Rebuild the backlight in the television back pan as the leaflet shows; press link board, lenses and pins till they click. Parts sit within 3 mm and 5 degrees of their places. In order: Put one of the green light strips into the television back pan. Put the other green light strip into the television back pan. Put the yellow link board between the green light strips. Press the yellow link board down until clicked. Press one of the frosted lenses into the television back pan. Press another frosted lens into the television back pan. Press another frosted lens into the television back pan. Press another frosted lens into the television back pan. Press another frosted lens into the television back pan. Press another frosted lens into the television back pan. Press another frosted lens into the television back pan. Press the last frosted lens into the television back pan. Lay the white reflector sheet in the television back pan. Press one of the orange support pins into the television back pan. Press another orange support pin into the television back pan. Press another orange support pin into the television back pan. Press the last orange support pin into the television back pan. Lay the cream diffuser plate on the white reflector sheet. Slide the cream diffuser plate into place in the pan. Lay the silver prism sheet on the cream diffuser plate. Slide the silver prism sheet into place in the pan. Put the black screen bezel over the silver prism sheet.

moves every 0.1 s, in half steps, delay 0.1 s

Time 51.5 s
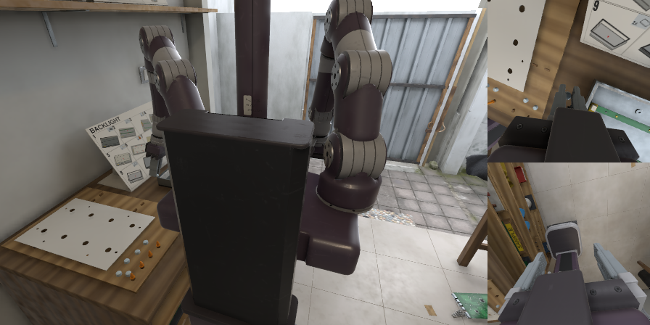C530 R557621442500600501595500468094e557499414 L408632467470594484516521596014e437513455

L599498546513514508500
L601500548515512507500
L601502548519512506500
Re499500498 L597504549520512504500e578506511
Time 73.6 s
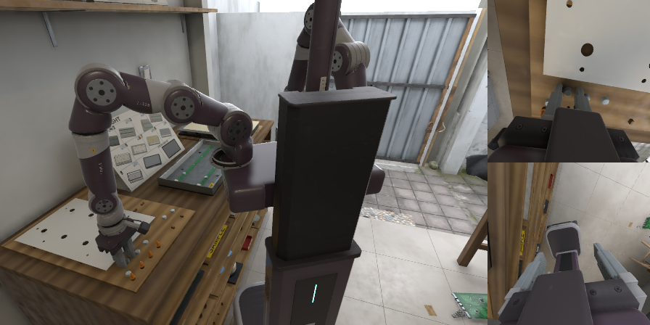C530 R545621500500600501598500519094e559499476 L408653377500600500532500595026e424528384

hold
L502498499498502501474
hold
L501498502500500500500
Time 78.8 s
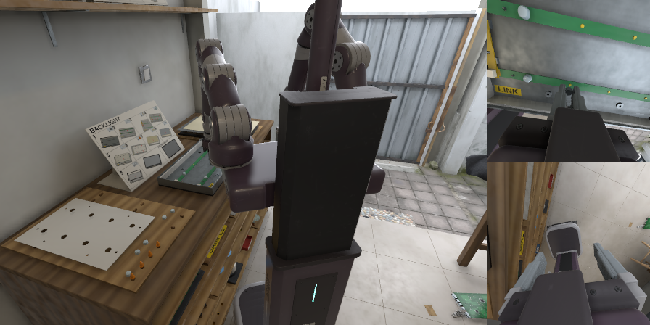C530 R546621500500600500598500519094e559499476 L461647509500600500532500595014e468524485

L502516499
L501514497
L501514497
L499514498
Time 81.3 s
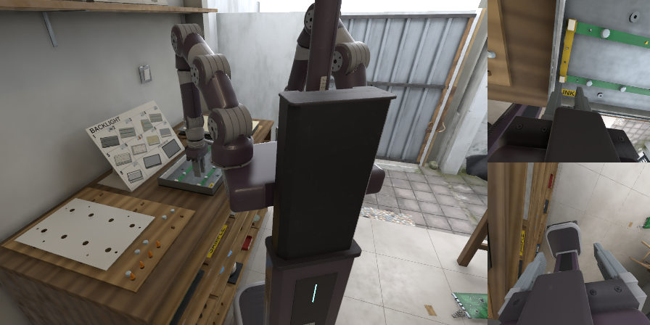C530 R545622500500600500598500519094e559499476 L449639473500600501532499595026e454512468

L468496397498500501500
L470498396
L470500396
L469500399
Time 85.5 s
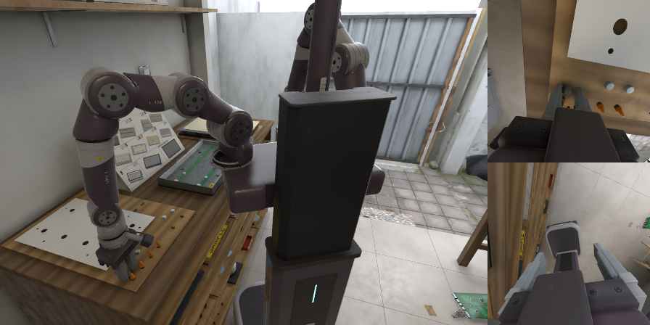C530 R546621500500600501598500519094e559499476 L414653366500600500532500595026e431529377

hold
hold
L501494502
L502472506
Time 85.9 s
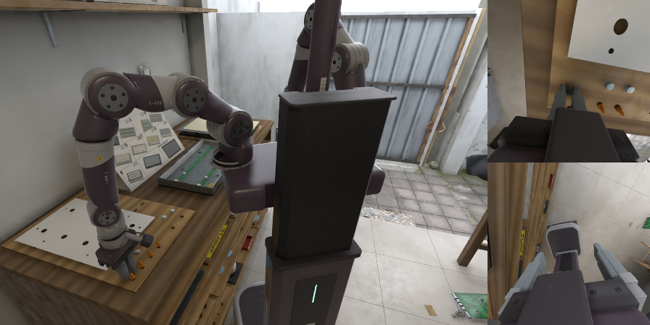C530 R545621500500600501598500519094e559499476 L414653366500600501532499595014e431529377

L503446514
L508432542
L513436569
L516456594
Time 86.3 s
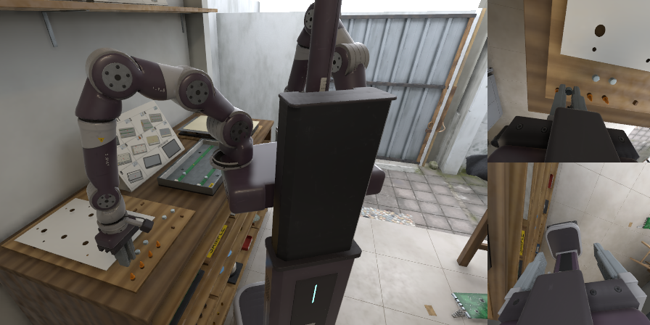C530 R545621500500600501598500519094e559499476 L414644369500600500531500595014e433520382

L518476606
L517488610
L517492610
L519494610
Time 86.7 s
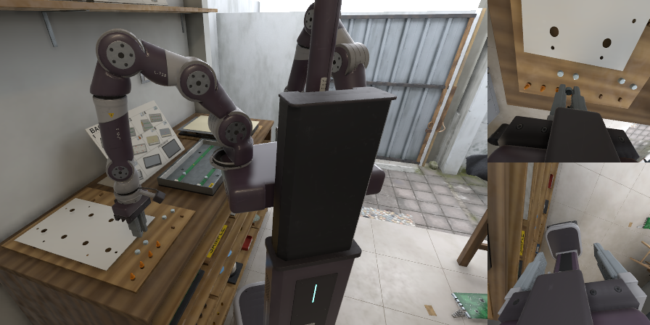C530 R545621500500600501598500519094e559499476 L417638393500600500531500595014e433513396

L519494610
L517494610
L515492609
L515490609500500500500
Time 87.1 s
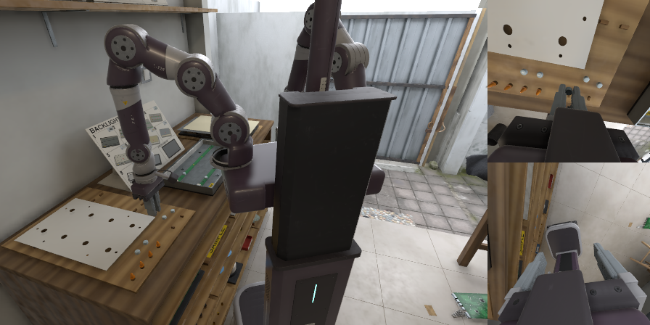C530 R545621500500600501598500519094e559499476 L421637416500600500532500595014e431511414

L513490610
L513490610
L511490611
L510488609
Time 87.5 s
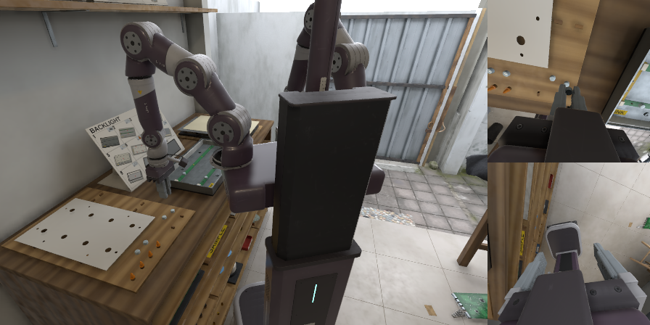C530 R545621500500600501598500519094e559499476 L425637439499600499531501595014e432510434

L509488605
L509488607
L511490611
L511490612
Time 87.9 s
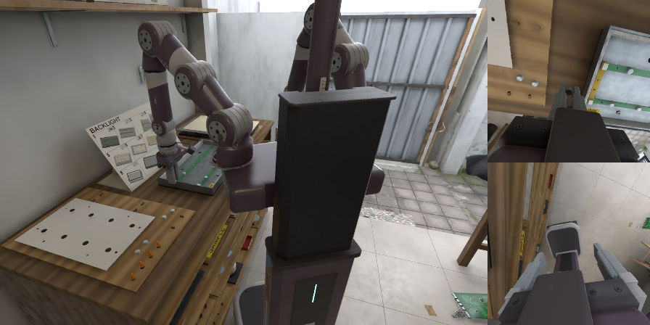C530 R545621500500600501598500519094e559499476 L427636458500600501532499595014e437510450

L515492611
L518494612
L518496612
L518496612
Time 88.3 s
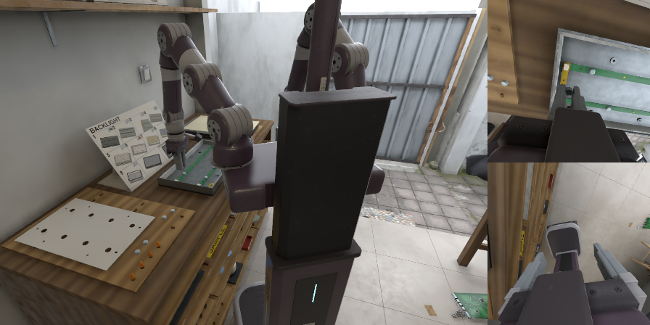C530 R545621500500600500598500519094e559499476 L430634484499600499532501595014e446511463

L517496610
L516500607
L516506600
L514518582
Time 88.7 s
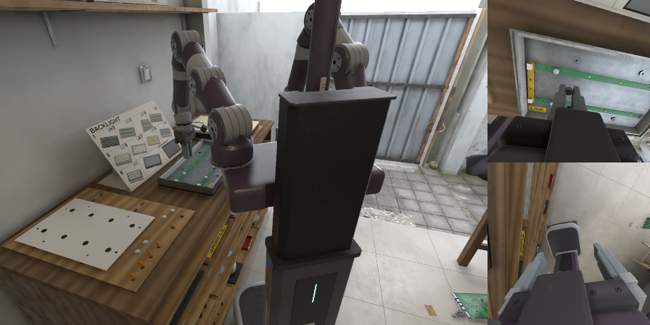C530 R545621500500600500598500519094e559499476 L433634506500600500531501595014e452517473

L510530564
L507538540
L504538518
L503526503
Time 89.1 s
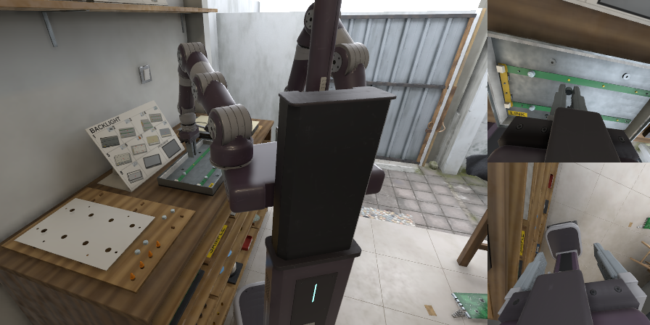C530 R545622500500600500598500519094e559499476 L435641518500600500531500595014e454526481

hold
L502500499
hold
hold
hold
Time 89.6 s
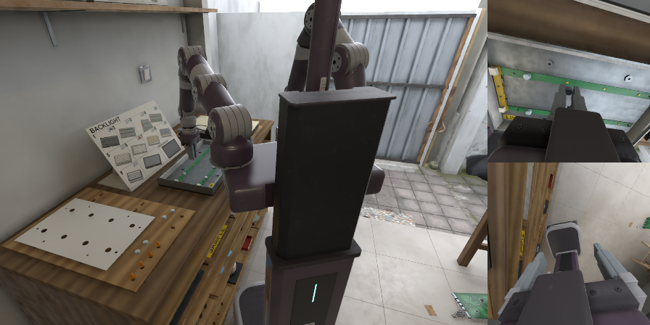C530 R546621500500600500598500519094e559499476 L435643518500600500531500595014e454529482

L501498497
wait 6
L503498497
hold
hold
hold
L501514496
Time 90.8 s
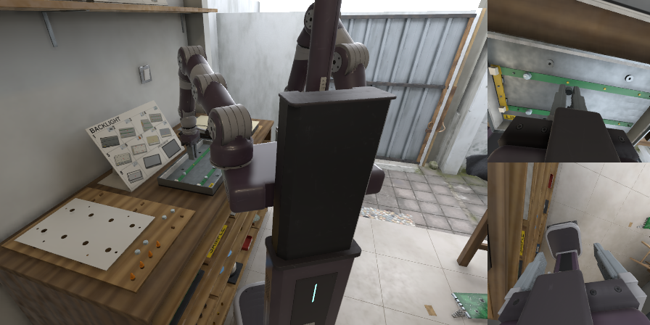C530 R545621500500600500598500519094e559499476 L435643518500600500531500595014e454529482

L500530494
L500534494
L501526496
L501518497
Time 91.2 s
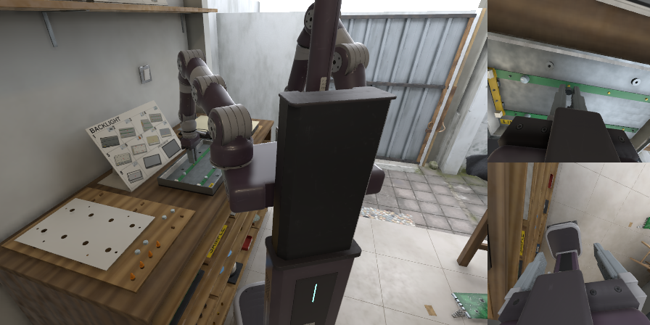C530 R545621500500600500598500519094e559499476 L435648517500600500531500595014e453532483

L501516497
L502514499
L501516497
hold
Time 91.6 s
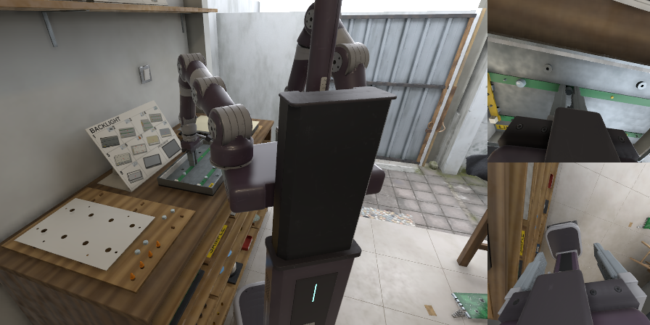C530 R546621500500600501598500519094e559499476 L434651517500600501531499595014e452535484

hold
hold
L501510497
L501506497500500500512
L501504497
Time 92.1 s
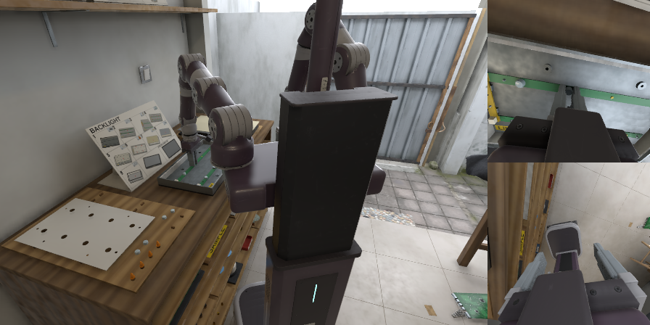C530 R546622500500600500598500519094e559499476 L435651518500600501531499595014e452535484

hold
hold
L501494497
L501472491
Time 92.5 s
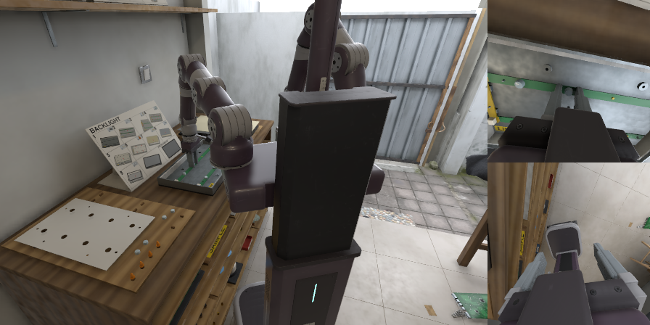C530 R546621500500600500598500519094e559499476 L434652517500600501531499595026e452535484

L499446484
L495434455
L491440425
L487460401
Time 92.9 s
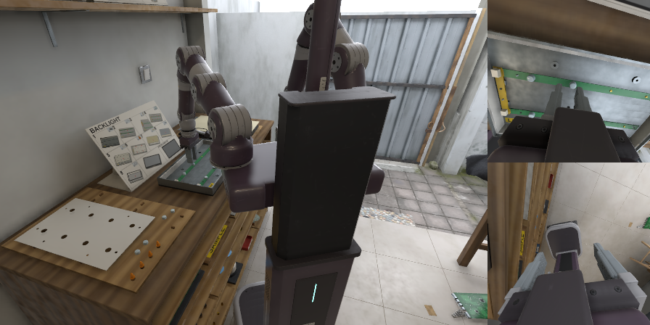C530 R545622500500600500598500519094e559499476 L434644513499600501532499595026e452527480

L484480391
L484494387
L484498385
L484498385
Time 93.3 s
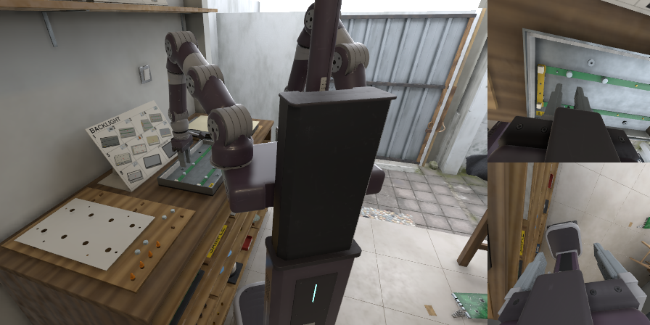C530 R545621500500600500598500519094e559499476 L430638492500600502532498595026e447517469

L485498384
L484498387
L484498387
L486500386
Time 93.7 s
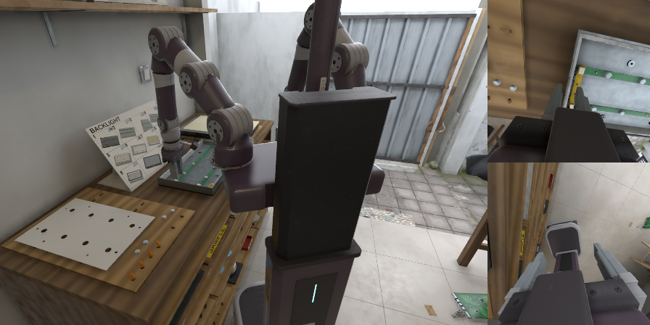C530 R545621500500600500598500519094e559499476 L426638469500600502532499595026e439513457

L486500386
L488500386
L488502386
L487500388
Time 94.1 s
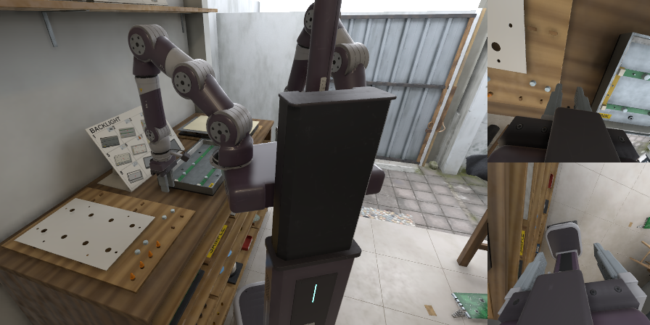C530 R545621500500600500598500519094e559499476 L423638449499600500532500595026e431512442

L481496390
L480494388
L478494389
L478494389
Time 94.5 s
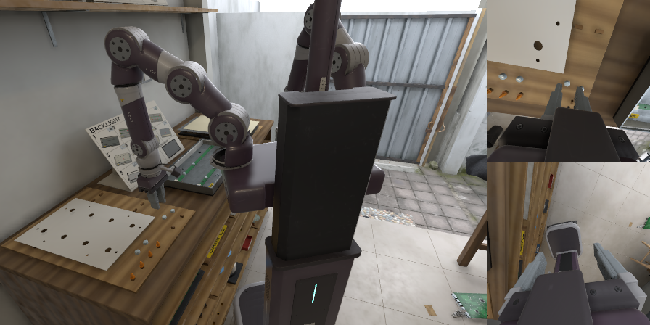C530 R545621500500600500598500519094e559499476 L420639423499600501532499595026e426512421

L476494388
L475496392
L475500398
L476510413
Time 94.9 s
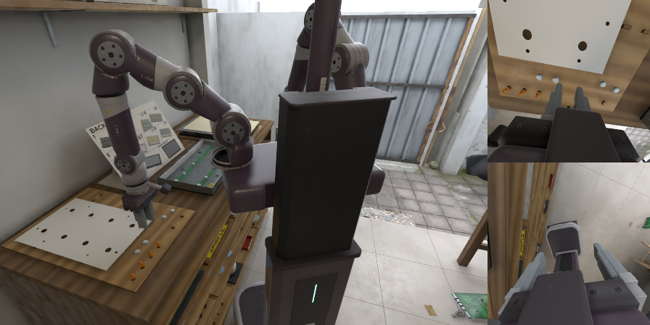C530 R545621500500600500598500519094e559499476 L417640400499600500532500595026e426513402

L481522428
L491532455
L499536479
L502524495
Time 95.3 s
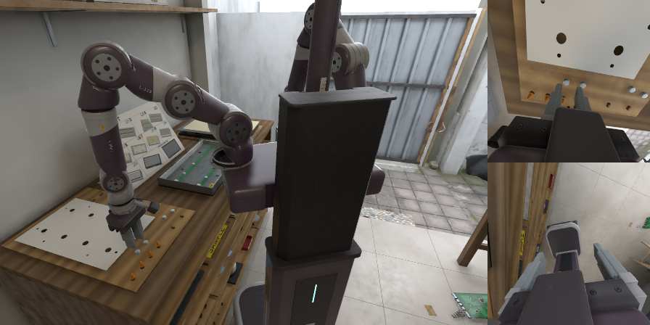C530 R545621500500600500598500519094e559499476 L413644386500600501531499595026e426519391

Le527516512
Le531508515
Le532508514
Le532508514
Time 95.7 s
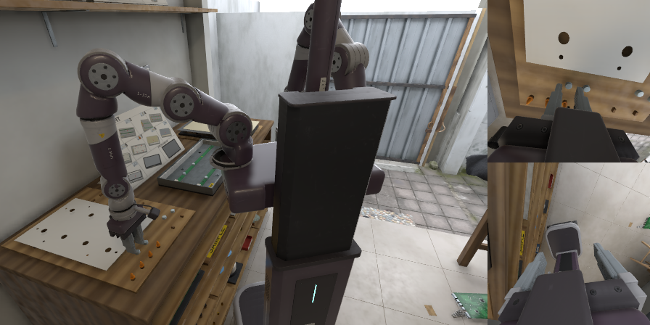C530 R545621500500600500598500519094e559499476 L413648385500600500532500595026e425521390

Le532508514
Le532508514
Le532508514
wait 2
L500510500
L500522500
L500526500
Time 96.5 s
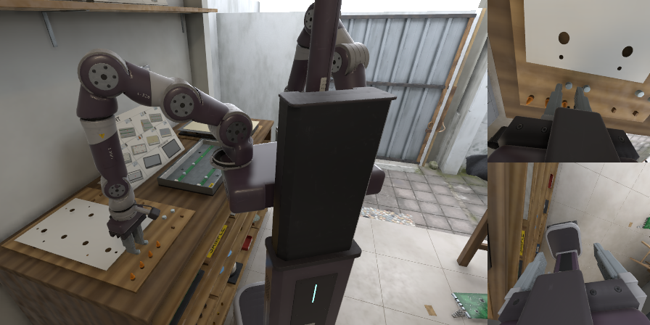C530 R545621500500600501598500519094e559499476 L413648385500600500532500595026e424522389

L503520501500502500500
L503510501
L502504499500500500500
L502500499
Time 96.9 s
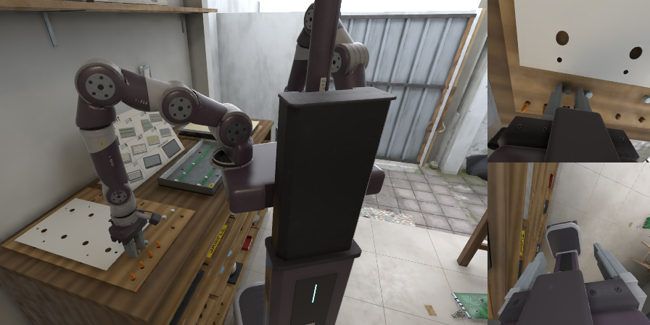C530 R545621500500600501598500519094e559499476 L413653385500600500532500595026e422526389

hold
L503498501500500500474
hold
hold
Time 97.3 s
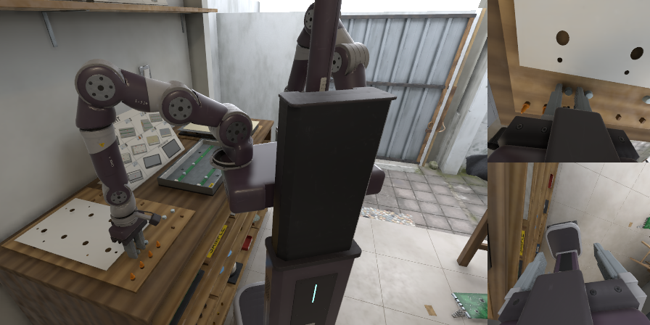C530 R545621500500600501598500519094e559499476 L413653385500600500532500595018e422527389

L502498499
L502492499
L503470503
L506446513
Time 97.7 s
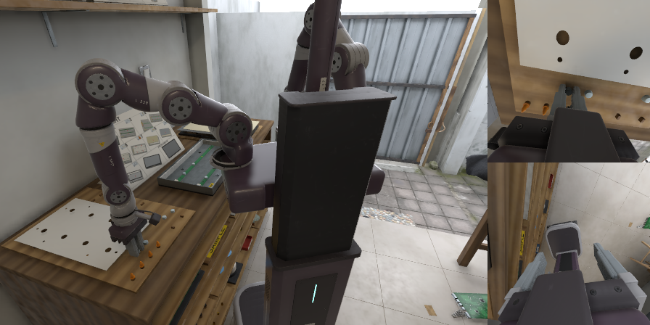C530 R545621500500600501598500519094e559499476 L413652385500600500532500595015e422526389

L516434539
L527436567
L537454589
L541474600
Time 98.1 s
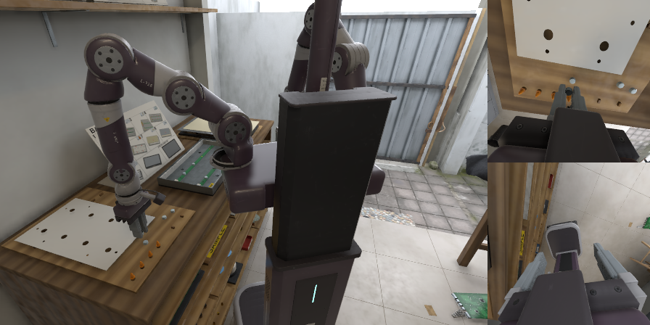C530 R546621500500600501598500519094e559499476 L417640395499600500532500595015e427515396

L540488603
Re498500501 L540490603e510490590
L540492603
L544494603
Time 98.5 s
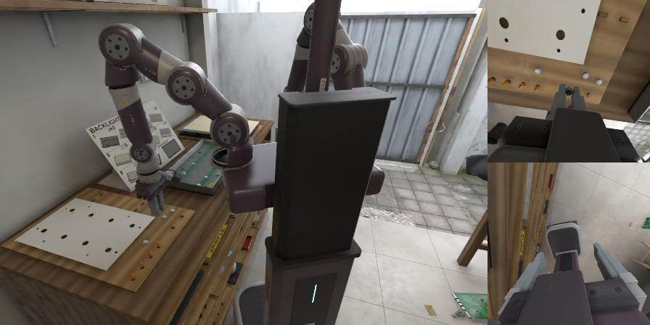C530 R545621500500600501598500519094e559499476 L425637416500600500532500595015e428510414

L544496603
L544496603
L542496602
L542496602
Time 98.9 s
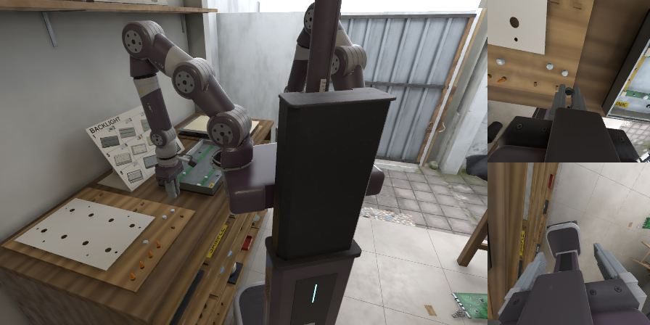C530 R545621500500600501598500519094e558499476 L432637436500600499532501595015e433509436

L542496602502500499500
L542496602
L542496602
L542498602
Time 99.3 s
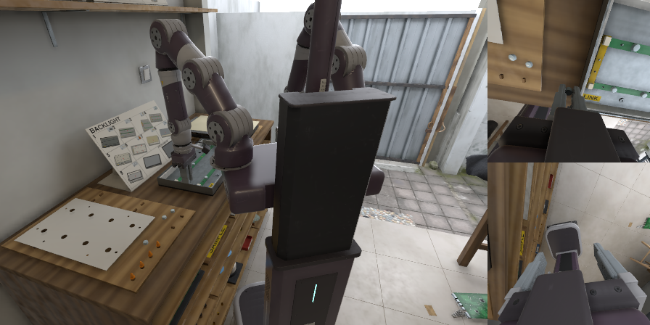C530 R545621500500600500598500519094e558499476 L440636458500600500532500595015e444509455

L541498600
L541498600
L542496604
L541494606
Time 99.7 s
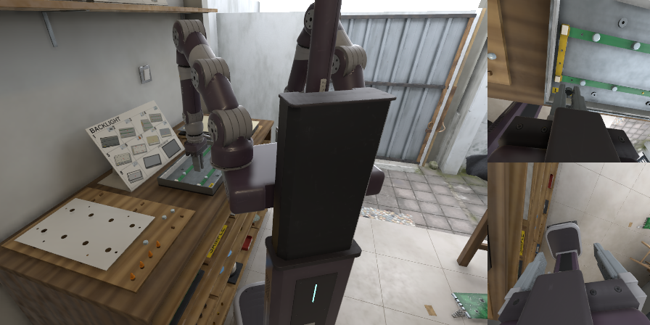C530 R545621500500600500598500519094e558499476 L450635482500600500532500595015e456510467

L541494606
L543496606
L544496608
L543496606
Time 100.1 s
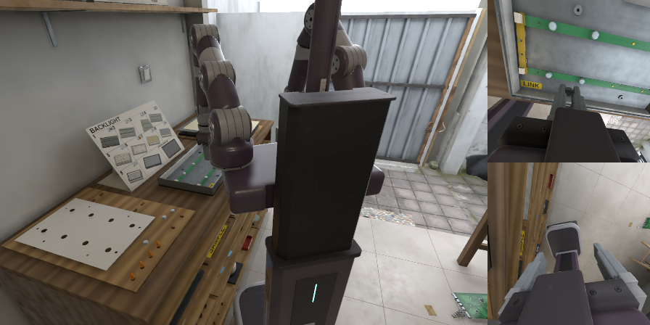C530 R546621500500600500598500519094e558499476 L458634504500600500532500595015e466513476

L539500601
L536508593
L531520576
L524532557503500501500
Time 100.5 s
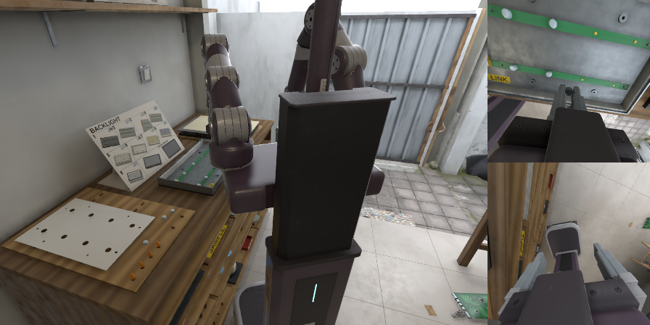C530 R546621500500600500598500519094e559499476 L466635524500600500532500595015e473520483

L514540533
L506538513
L503524501
hold
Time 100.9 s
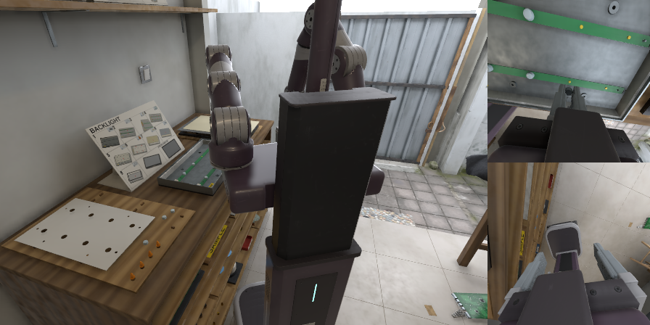C530 R546622500500600500598500519094e559499476 L468643530500600500532500595015e475529489

hold
hold
hold
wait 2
L500514500
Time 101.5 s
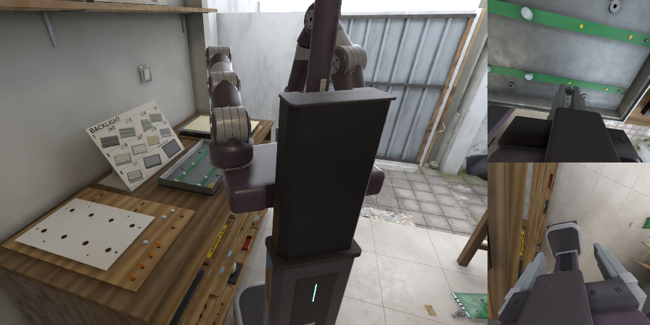C530 R546622500500600500598500519094e559499476 L468643530500600501532499595015e475529489

L499530503
L499534503
L501524502
L502518499
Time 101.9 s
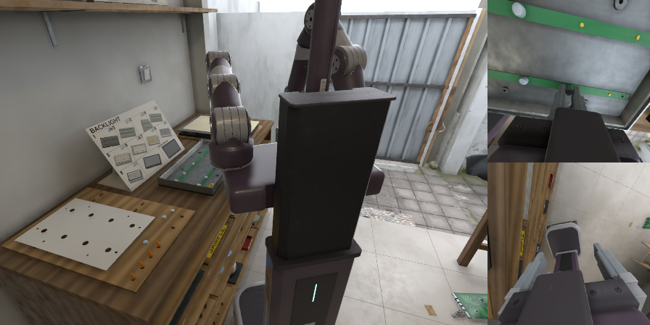C530 R546622500500600500598500519094e559499476 L468649531500600500532500595015e475534491

L501514497
L501514497
L501516497
hold
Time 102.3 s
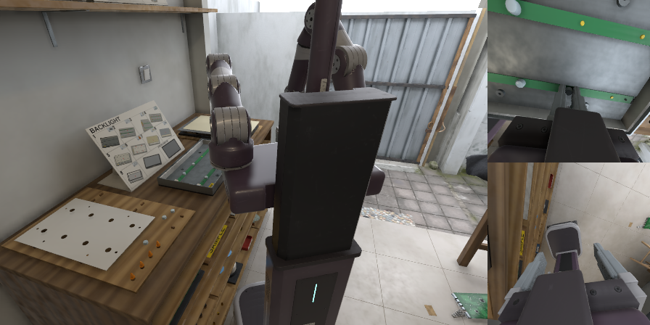C530 R546621500500600501598500519094e559499476 L468651531499600501532499595015e475536492

hold
L501514497
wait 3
L501508497
L501504497499500498511
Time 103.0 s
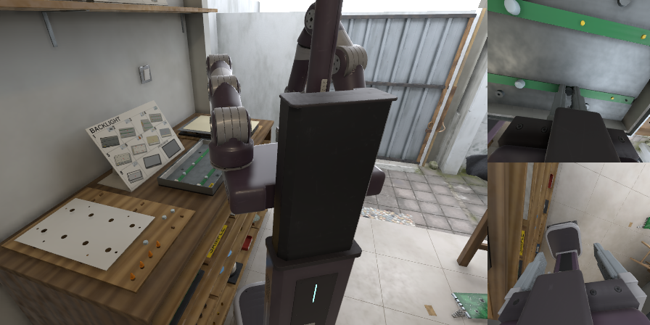C530 R546621500500600501598500519094e558499476 L468652531499600501532499595015e475537492

L501502497
L499496498
L498472494
L494446483
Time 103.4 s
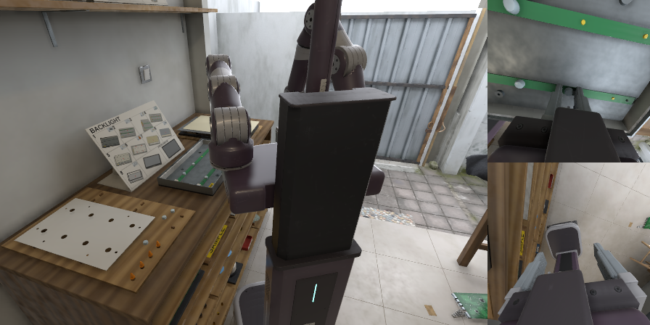C530 R546622500500600500598500519094e559499476 L468652531500600500532500595026e475537492

L485434457
L474440426
L467460406
L462480397
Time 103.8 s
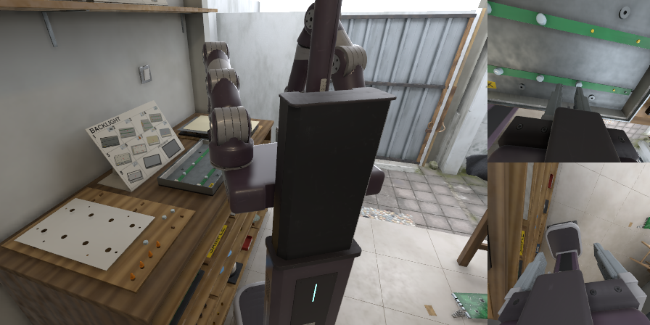C530 R546621500500600500598500519094e559499476 L465641523500600501532499595026e473524486

L461494393
L461498393
L462498390
L462498390
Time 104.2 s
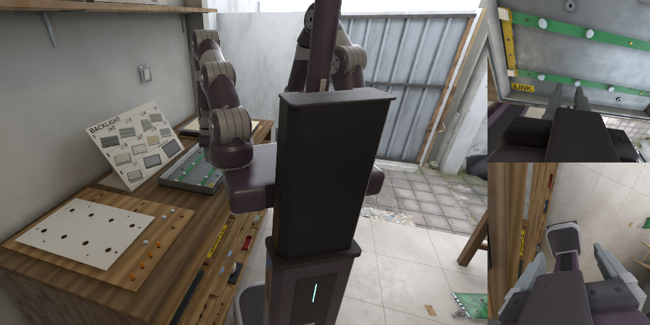C530 R546621500500600500598500519094e559499476 L457639502500600501532499595026e465516477

L462498390
L463500392
Re498500501 L462500397e451494445
L465500398
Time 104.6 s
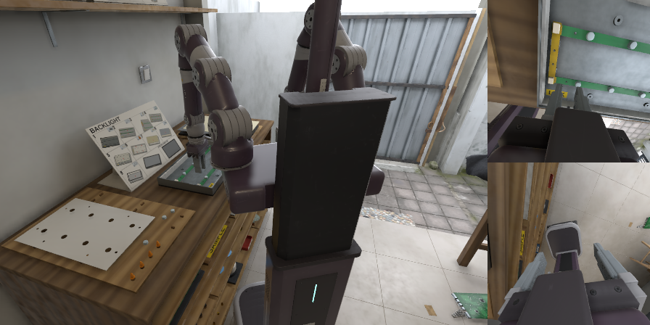C530 R546621500500600500598500519094e559499476 L448638480500600501532499595026e455512468

L466500395
L466500395
L464498396
L462498397
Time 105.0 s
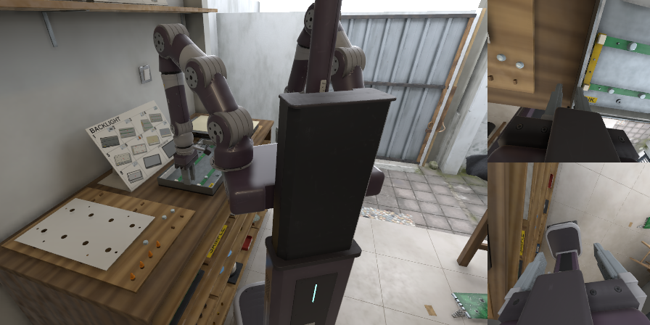C530 R546621500500600500598500519094e559499476 L441639459500600501532499595026e443512455

L463498394
L462498397
L462498397
L462498397
